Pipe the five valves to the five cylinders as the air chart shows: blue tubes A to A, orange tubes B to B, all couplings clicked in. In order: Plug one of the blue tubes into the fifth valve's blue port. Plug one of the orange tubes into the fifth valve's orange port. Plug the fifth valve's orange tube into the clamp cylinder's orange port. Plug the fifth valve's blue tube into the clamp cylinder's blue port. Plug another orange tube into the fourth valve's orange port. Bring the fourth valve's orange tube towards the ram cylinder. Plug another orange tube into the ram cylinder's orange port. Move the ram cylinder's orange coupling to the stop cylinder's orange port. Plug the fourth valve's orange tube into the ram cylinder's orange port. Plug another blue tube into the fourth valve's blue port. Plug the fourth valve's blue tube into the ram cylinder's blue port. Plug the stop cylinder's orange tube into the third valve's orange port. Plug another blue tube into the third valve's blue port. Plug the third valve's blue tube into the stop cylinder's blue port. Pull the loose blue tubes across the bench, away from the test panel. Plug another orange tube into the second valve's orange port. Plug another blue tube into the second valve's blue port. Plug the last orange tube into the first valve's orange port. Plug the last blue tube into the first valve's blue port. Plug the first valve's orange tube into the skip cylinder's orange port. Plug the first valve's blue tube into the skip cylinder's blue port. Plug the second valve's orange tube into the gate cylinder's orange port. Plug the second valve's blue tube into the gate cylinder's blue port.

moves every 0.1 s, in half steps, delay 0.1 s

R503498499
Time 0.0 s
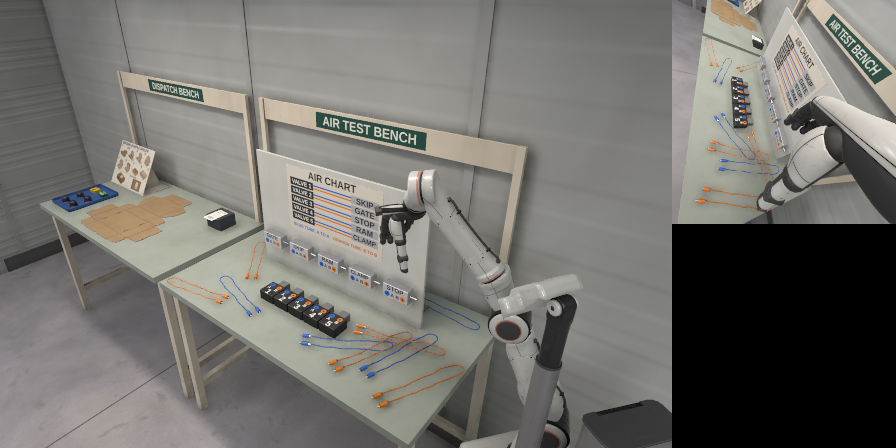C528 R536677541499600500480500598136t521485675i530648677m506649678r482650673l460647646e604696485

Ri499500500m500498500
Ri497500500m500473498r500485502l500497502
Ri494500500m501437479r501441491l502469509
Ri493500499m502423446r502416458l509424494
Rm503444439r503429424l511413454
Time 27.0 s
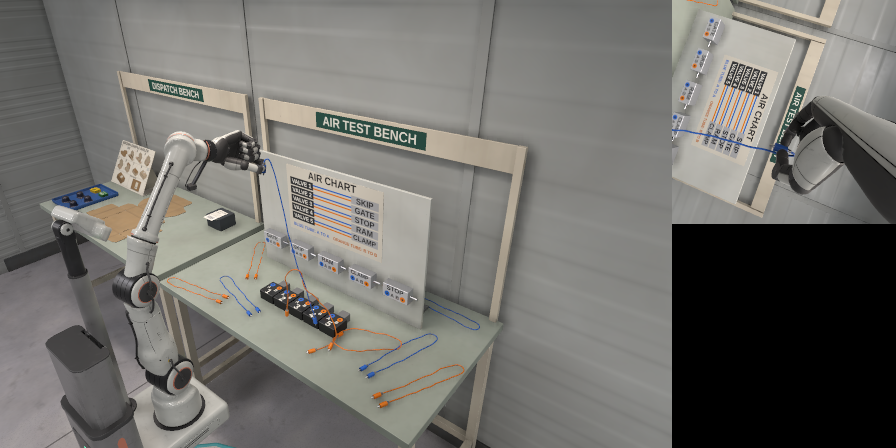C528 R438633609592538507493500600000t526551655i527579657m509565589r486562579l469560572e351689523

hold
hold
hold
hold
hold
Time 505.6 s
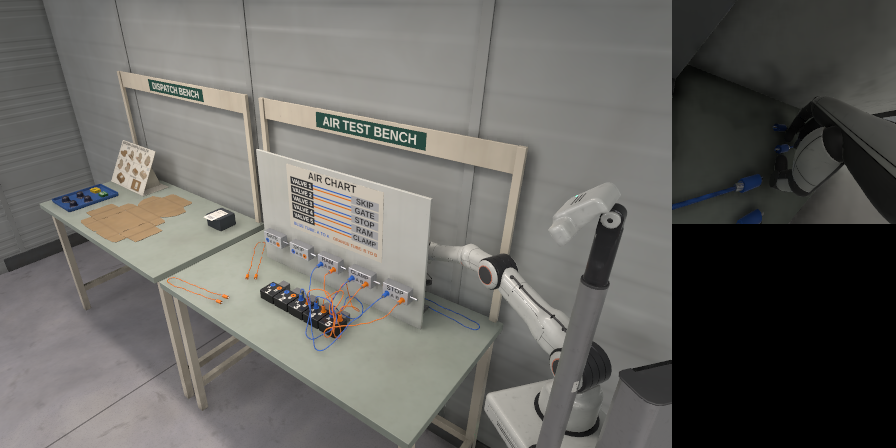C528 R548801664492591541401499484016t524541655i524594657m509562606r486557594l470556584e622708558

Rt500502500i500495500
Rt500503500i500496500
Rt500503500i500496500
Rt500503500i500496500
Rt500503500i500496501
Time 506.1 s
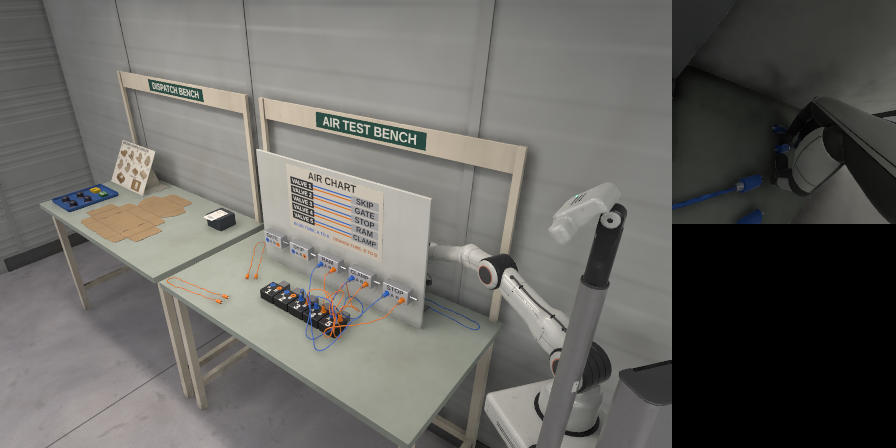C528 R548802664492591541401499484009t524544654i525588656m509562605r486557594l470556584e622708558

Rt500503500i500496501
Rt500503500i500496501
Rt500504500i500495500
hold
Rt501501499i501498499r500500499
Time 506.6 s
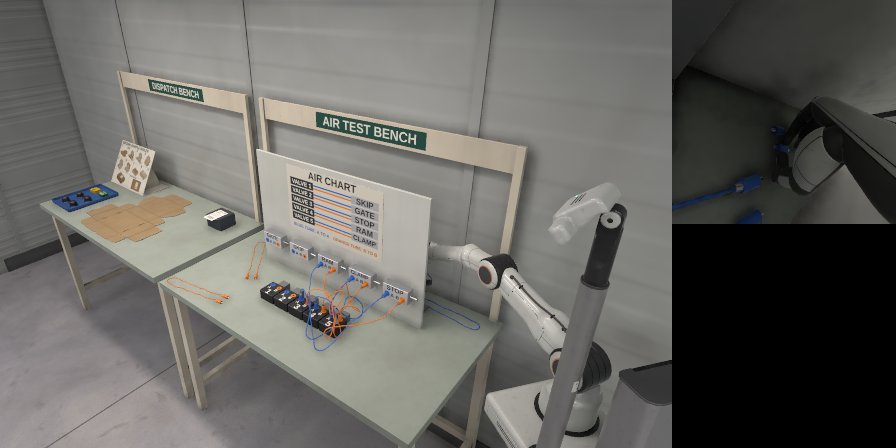C528 R548801664492591541401499484003t524548655i525583656m509562605r486557594l470556584e622708558

Rt501506497i501494497m500500496r500500496l500500497
Rt502510495i502490495m500499495l501500496
Rt501510496i502490496r500500496l501501496
Rm500500495r500500496l501501496
Ri502490496m500500495r500500496
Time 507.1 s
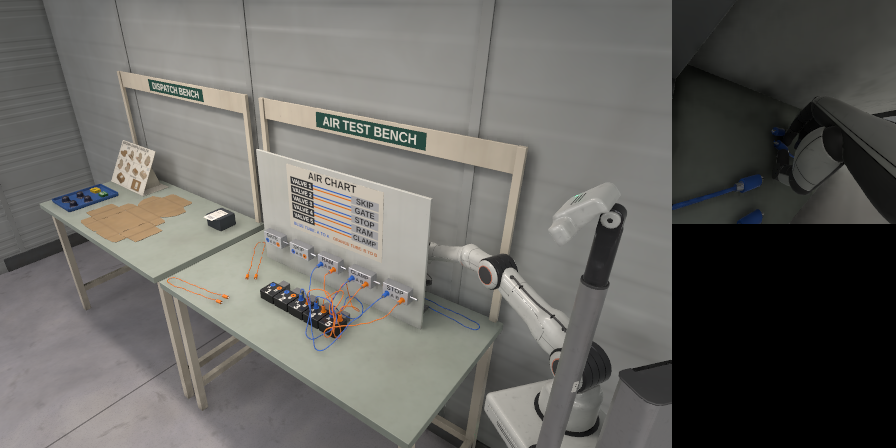C528 R548802664492591541401499484000t525551653i526581655m509561601r486557590l470556581e622708558

Rt500508497r500501496l500501497
Rt500509497m500500496r500501496l500501497
Ri501489495m500500496r500501496l500501497
hold
Rm500501496r500501497l500501497
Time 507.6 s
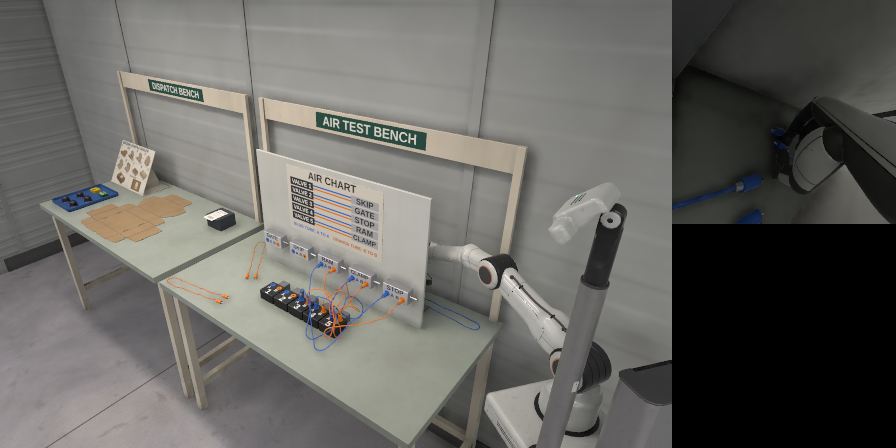C528 R548802664492591541401499484000t525552653i526581656m509562594r486558584l470558575e622708558

hold
Rr499502498l500501498
Rm500502498r499502498
hold
hold
R504498499t501515493i503484492m500500501r500501500
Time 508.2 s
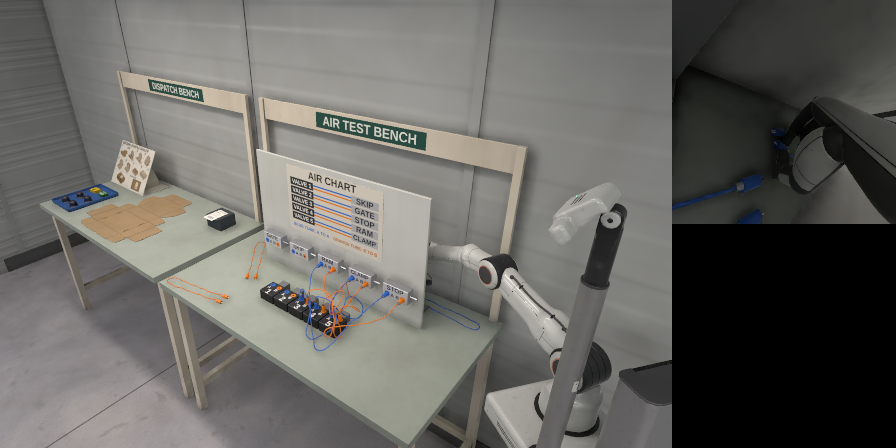C528 R548802664492591541401499484000t525552653i526581656m509564589r486560580l469559572e622708558

R504488499t502519491i504480489
R502474499
R502464499t502516493i503483491m500500499r500501499
R503464497t501511495i502487493m500501497r499501498l500501499
R503470497t501508497i502490495
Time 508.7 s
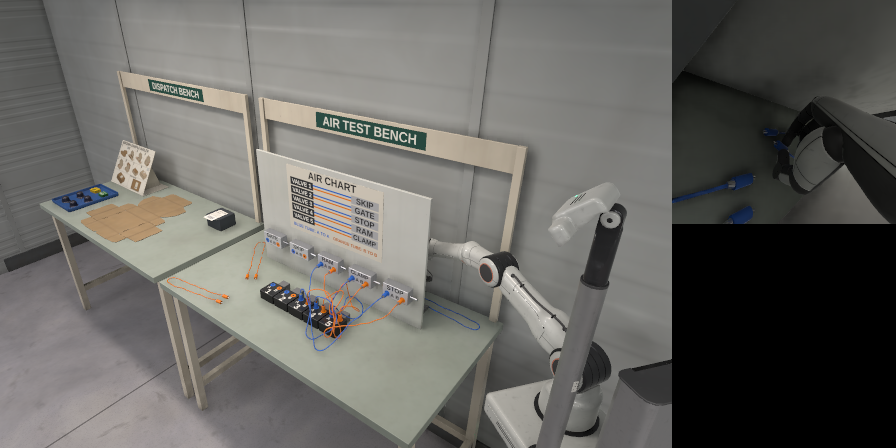C528 R548796664493591541401499484000t524552654i526581657m509564589r486561580l469559572e622706557

R502482499m500500499
Rm500499501l501499500
hold
hold
R512486492497506503500
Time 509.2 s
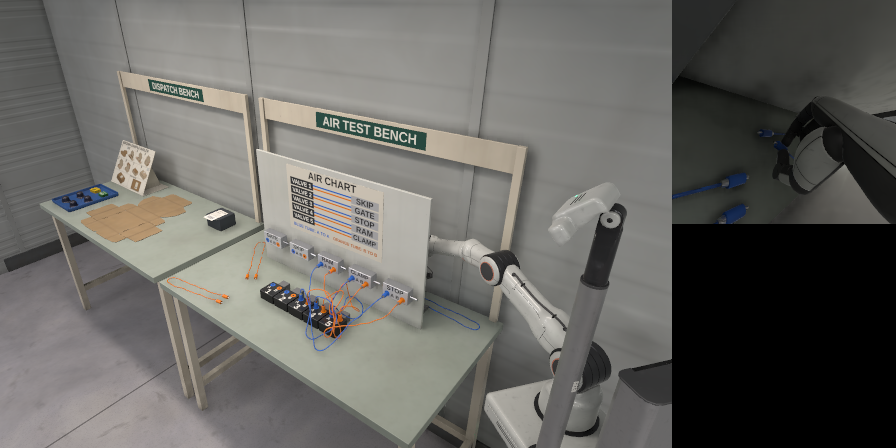C528 R548794664493591541401499484000t524552654i526581657m509564588r485561578l468560571e623704557

R521474484494512505500
R533460477491520508500t501510495i502489494m500500501r500500501l501500501
R542458469489524509500t502512495i503487493
R549456462489528509500t502514494i503485492
R557458455489532509500t502516492i503483490
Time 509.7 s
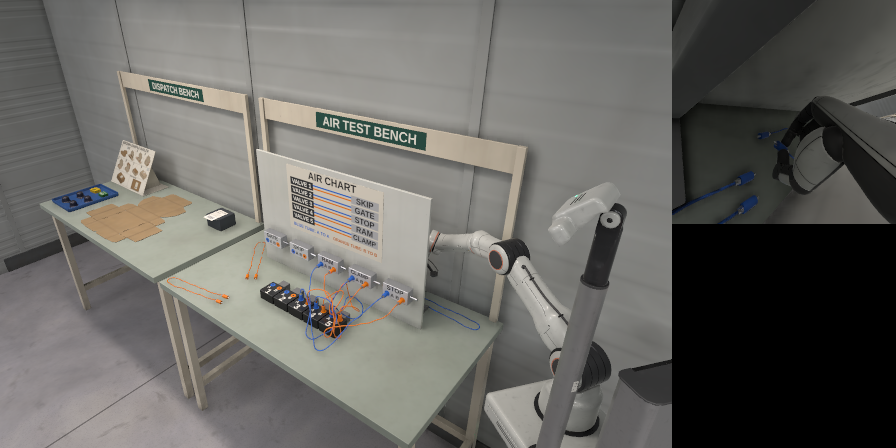C528 R556786659493593536400492501000t525552654i526581657m509564589r485561580l469560572e627691552

R560462453488534508500t502518491i503481489
R563468453488534505500t503520490i505480488
R563476450490532504500
R566478448491534502500
R566482448493534501500
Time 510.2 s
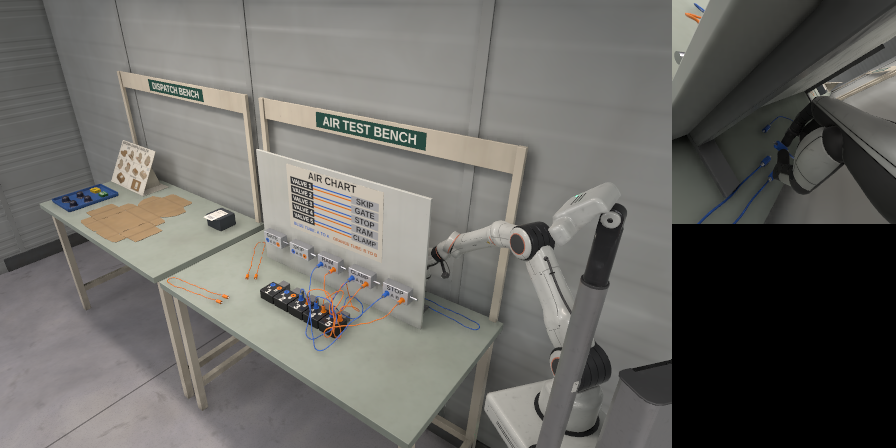C528 R572778646496596529407486533000t524552654i526581657m509564589r485561580l469560572e635669538

R564486446494534500500
R563492442496534495500
R563494439499532493500
R562496437499530490500
R561500436501528489500
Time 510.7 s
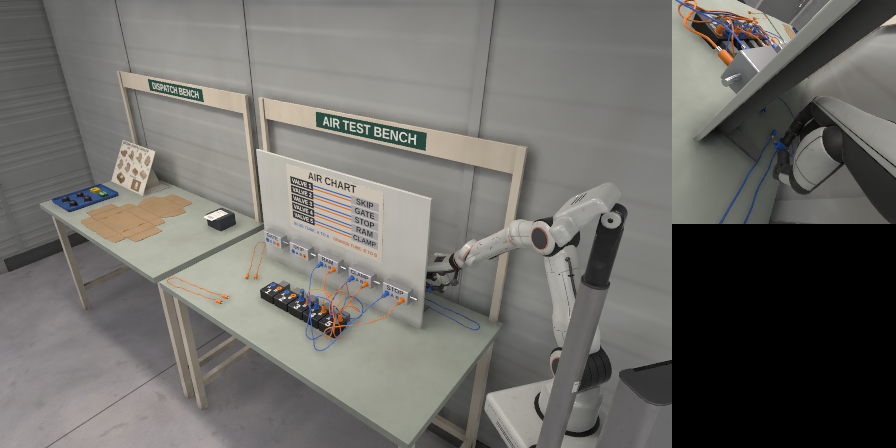C528 R590775630505596526422488561000t524552654i526581657m509564589r485561580l469560572e641655521

R557502434502526485500
R553508430503524482500
R546516425504522480500
R541524419501520480500
R525528417500516482500
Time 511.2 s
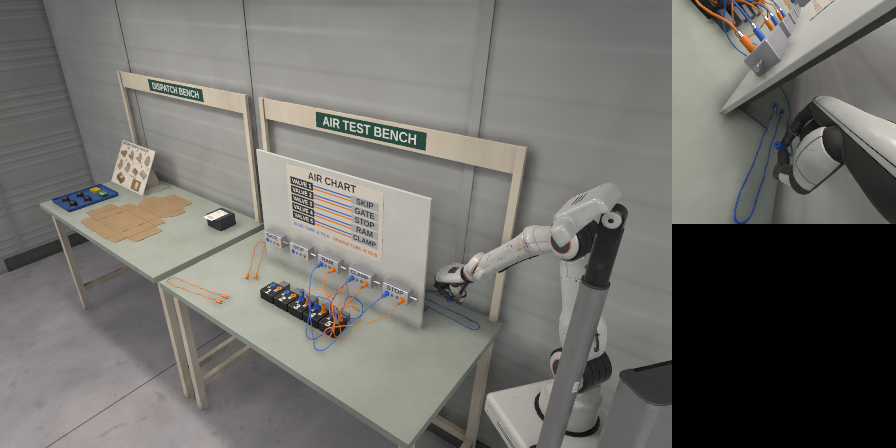C528 R604775614521594526436493577000t524552654i526581657m509564589r485561580l469560572e645647503

R510530414500514482500
R490530419497510484500
R473530420497508487500
R458528425495504491500
R451526429495500494500
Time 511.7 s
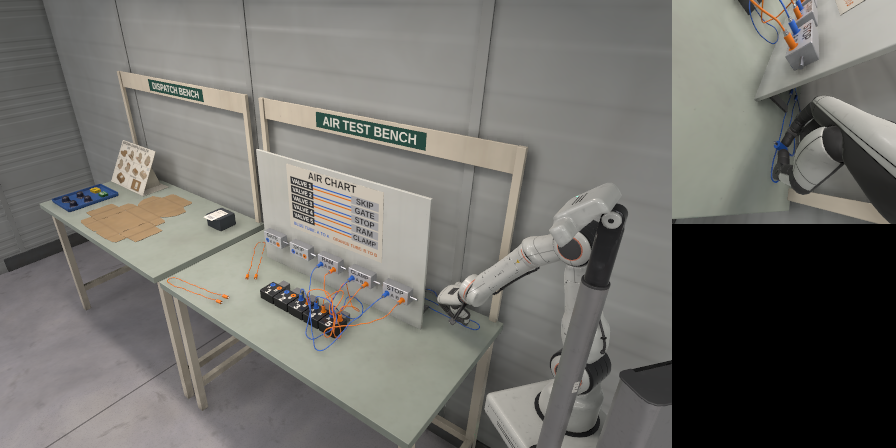C528 R604783589537590522447502585000t524552654i526581657m509564589r485561580l469560572e644645495

R443522433496496495500
R438520435496494498500
R435516438496492501500
R435516438497492503500
R434514441500490503500
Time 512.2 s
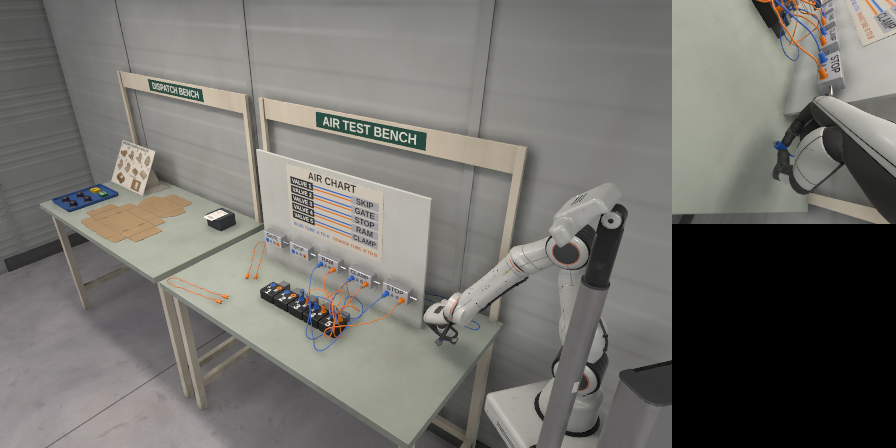C528 R589788571539590521443505582000t524552654i526581657m509564589r485561580l469560572e638646493

R433512442498488504500
R432512440500488506500
R433514442500488506500
R431516443500486506500
R433518445500486506500
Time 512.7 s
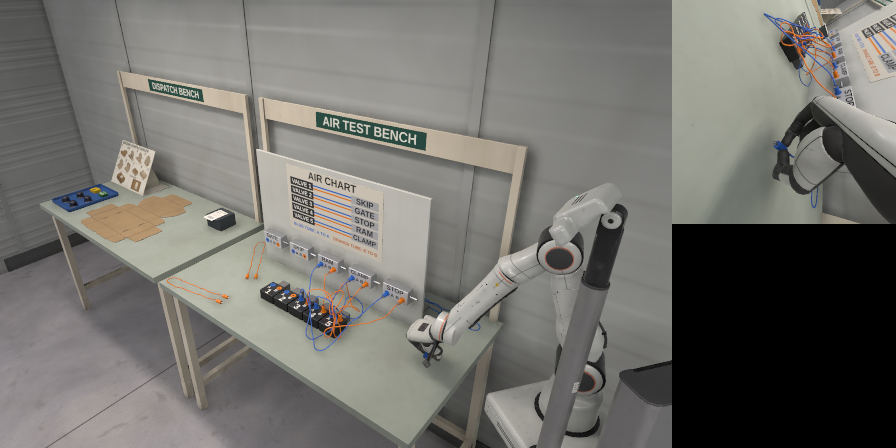C528 R570792556534591526435502576000t524552654i526581657m509564589r485561580l469560572e630648491

R437522446500486506500
R438526448498486504500
R448526456498490504500
R458524465498492504500
R472518477498494504500
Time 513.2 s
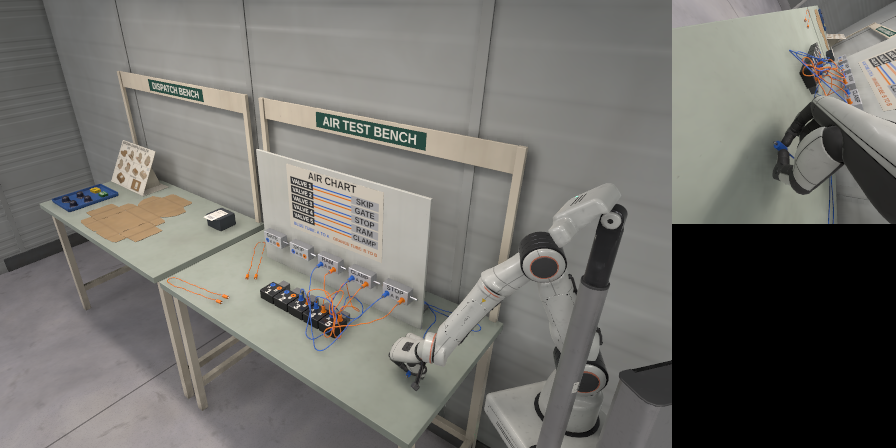C528 R554799542529591530427500568000t524552654i526581657m509564589r485561580l469560572e619652489

R481514485
R488508489500496503500
R493506492t503516492i504483490m500500499r500500499
R497502497t502512494i503487492m500501498r500501498l500501499
Rt501508496i502490495
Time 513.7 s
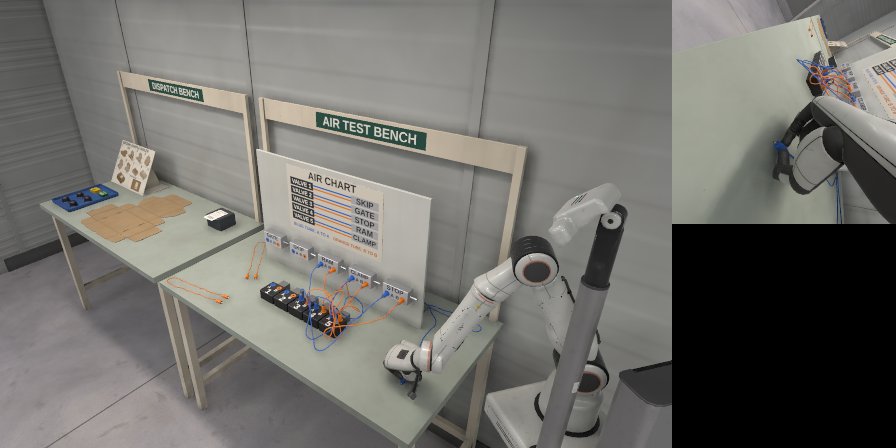C528 R549802539526591531425499566000t525552654i528581657m509564589r485561579l469560572e614654488

Rt501510495i500488493m499500500
Rt501510496i501489494m500500501l501499500
Rt501507497i501493496
Rt500502499i500497499m501500500l500500501
Rt500499500i500501500m500500499l500501500
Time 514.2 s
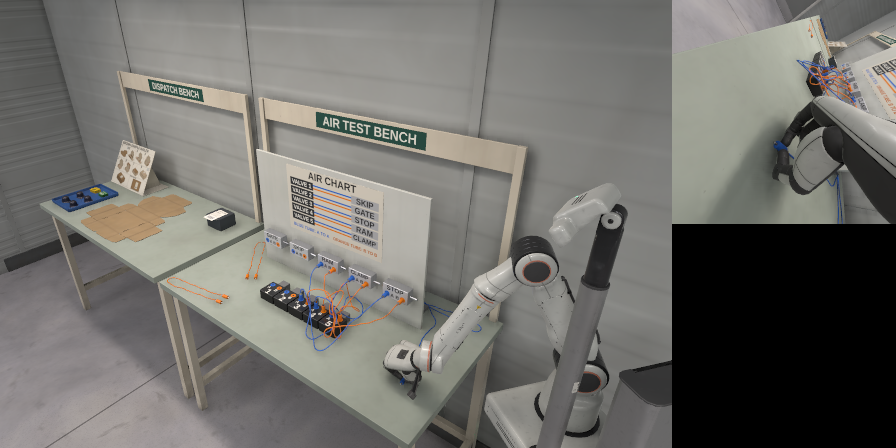C528 R549802539526592531425499566000t525551654i526581657m509565588r486562578l468560571e614654488

Rt500499500
Rt500498500i500502500
Rt500498500i500503500
Rt500494501i499508500m500499503r500499502l501498502
Rt500491500i498512500m500499508r501495505l501499504
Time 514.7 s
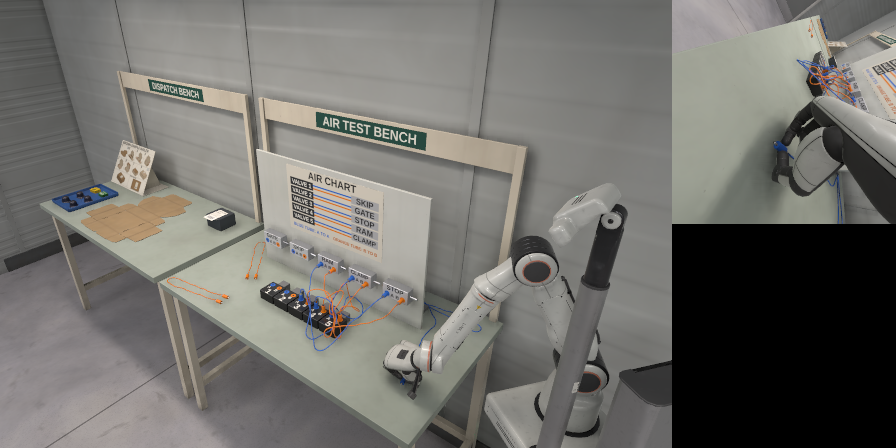C528 R549802539526592531425499566004t524548654i526583657m509565587r486562578l468561571e614654488

Rt500494500i498511500m500500510r500498506l501498505
Ri498508500m500500508r500497510l501498506
Ri499501500m500500508l502495506
Ri500497500m500499507r500500505l501498507
Rm500498506r500500503l501499505
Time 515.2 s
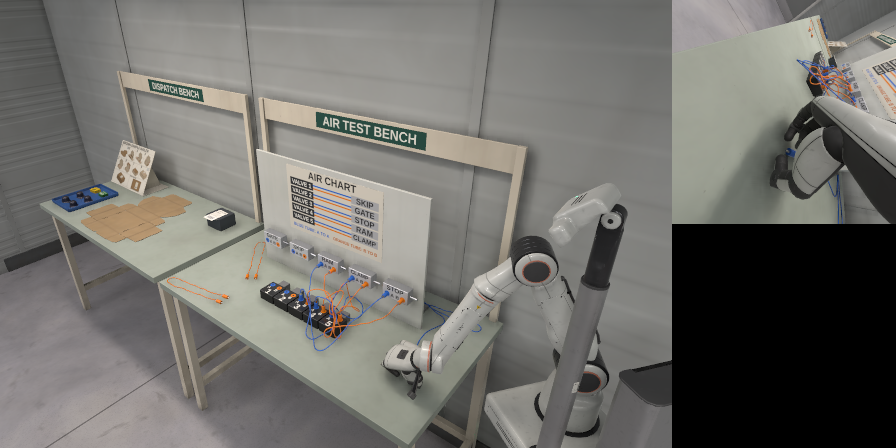C528 R549802539526592531425499566016t524541654i524595657m509563601r486557590l470556580e614654488

Ri500497500m500499502r500500503
Rm500499502l501500502
Ri500499500r500500502
R502498499l500500501
R502492499
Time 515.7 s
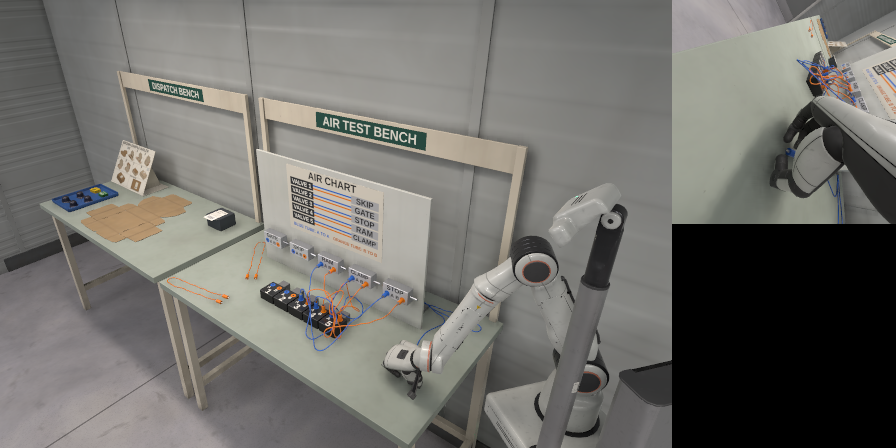C528 R549802539526592531425499566013t524542654i524592657m509561605r486557593l470556585e614654488

R503482500
R503466500
R503454500
R500454500
R500466500
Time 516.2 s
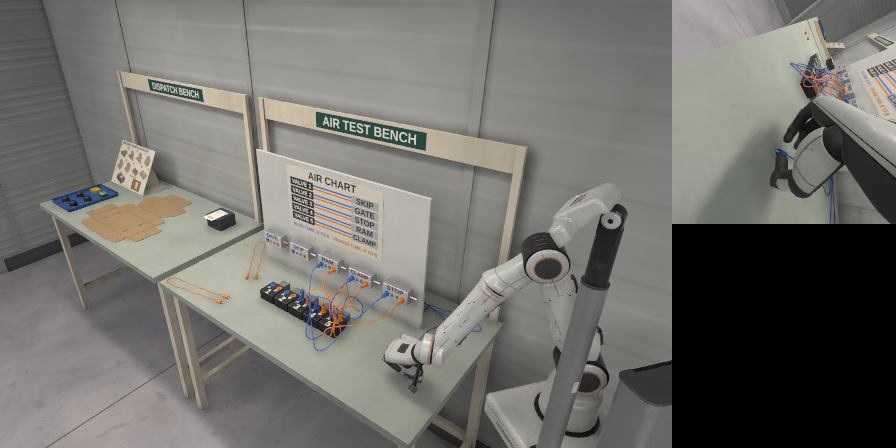C528 R549794539526592531425499566013t524542654i524592657m509561606r486557594l470556585e619651487

R500480500
hold
R503498500
hold
Rt500497501i500503500
R507492505500502500500t499491500i499508499
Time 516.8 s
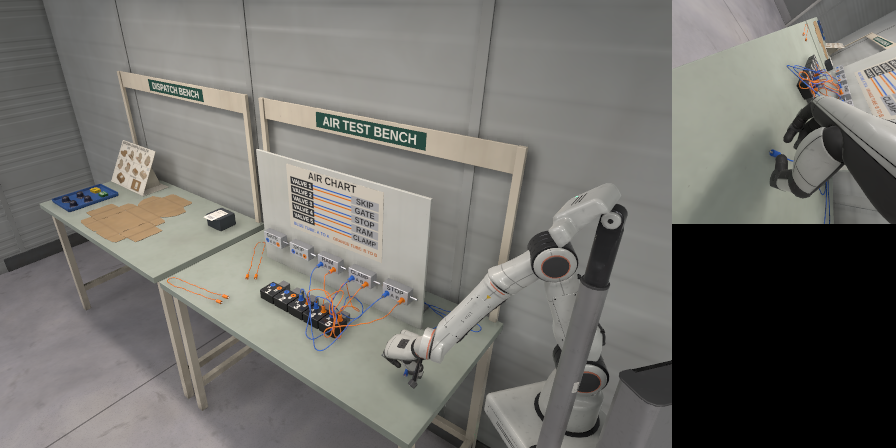C528 R549791539526592531425499566013t524542654i524592657m509561606r486557594l470556585e623649486

R512482511500504500500t495487508i497513508
R524470524501510504500t495486515i497516518
R537460539502516506500t498488519i498513520
R552458553502522506500t502491514
R563460562504526507500t502496507
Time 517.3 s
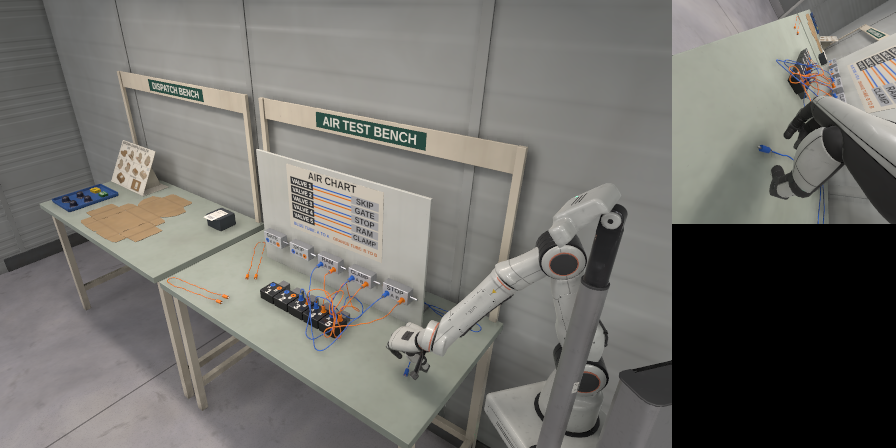C528 R554785544526592529430497571041t520524669i521611674m509562606r486557594l470556585e629647486

R568466568504526507500
R572470573505526506500
R570478574505526506500t500499500
R569484572507526508500t500499500
R572488573507524505500
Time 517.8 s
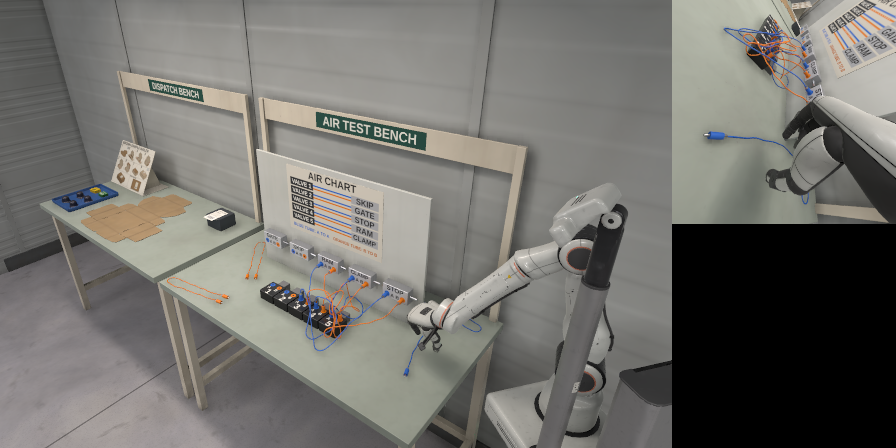C528 R571777562525593525449491586045t522520677i521613678m509562606r486557594l470556585e641645486

R572490573507524505500
R572492573507524508500
R573496574507524508500
R573498574507524505500
R570498574507524505500
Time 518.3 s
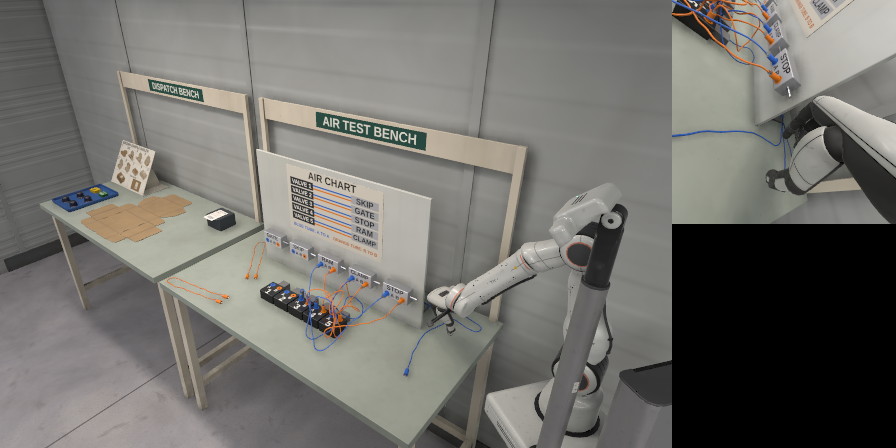C528 R591775582524594523471484594046t522520677i521613678m509562606r486557594l470556585e644645489

R570498574507526508500
R572500573507526508500
R573500574507526505500
R572500573507528505500
R568504571507528508500
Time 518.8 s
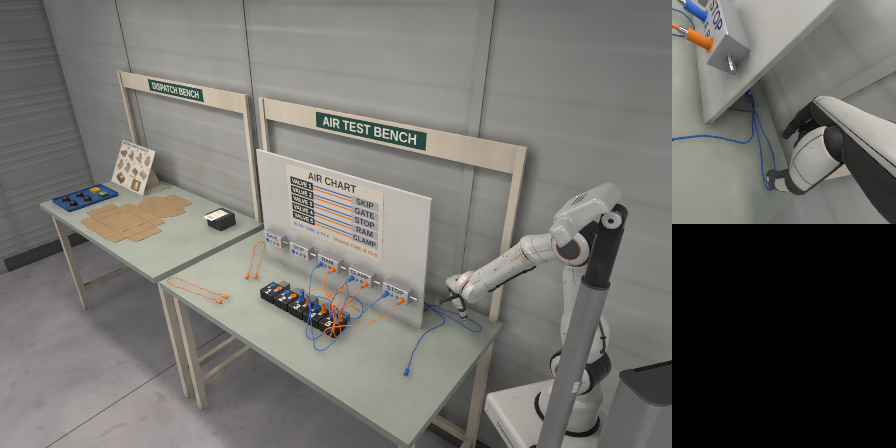C528 R610775602523595521495480598046t522520677i521613678m509562606r486557594l470556585e643646496

R562510565507526508500
R551520551507520505500
R537528536505516503500
R521532521504510502500
R512530511
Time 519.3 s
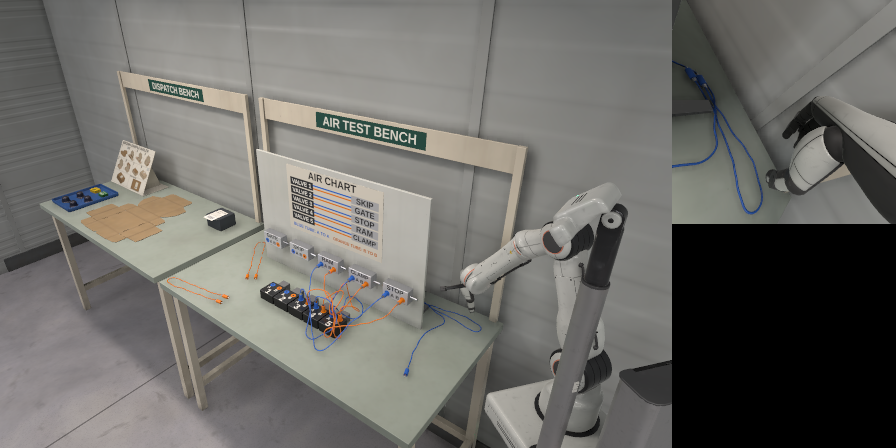C528 R625779617521596519517477596046t522520677i521613678m509562606r486557594l470556585e641649508

R503522503504502499500
R500512500
R500504497
R502500499500500500500
hold
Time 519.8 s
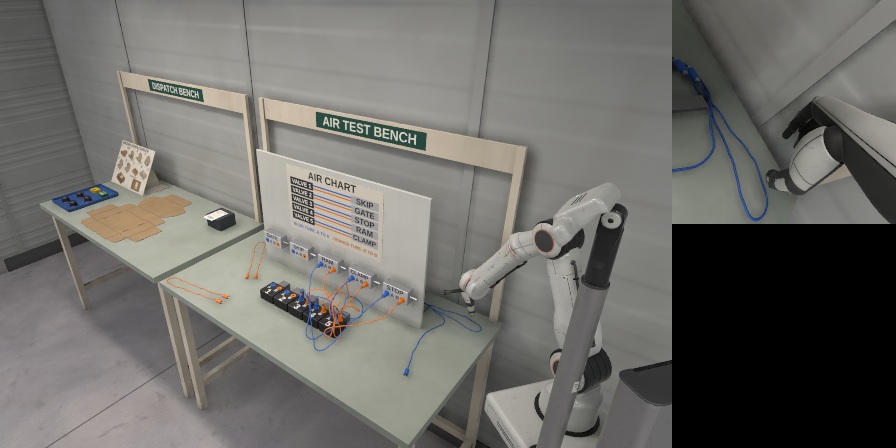C528 R626784619521596520519476595046t522520677i521613678m509562606r486557594l470556585e639652513

hold
R502520496
R500540494
R499544496
R499532498
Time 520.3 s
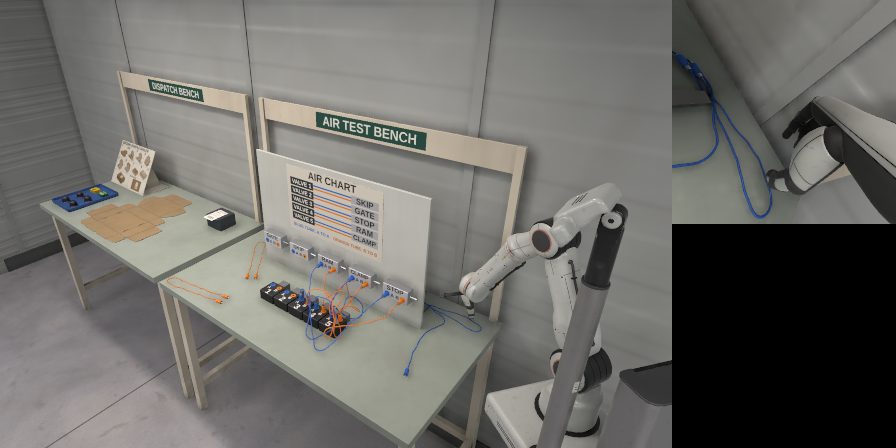C528 R626787619521596520519476595046t522520677i521613678m509562606r486557594l470556585e637653516

R502520499
R503514497
R503508497
R502506496
R501508492
